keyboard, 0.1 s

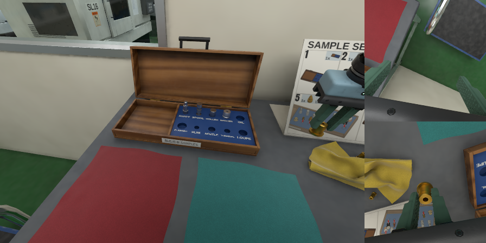R 327 231 268, 6 98 16, -96 1 27, 21. L -406 123 185, 0 100 0, -100 0 -9, 110. Base. Head -5 40. Camera 372, 0 64 77, 100 0 0

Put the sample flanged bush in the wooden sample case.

R> a21 w5 q1 x6
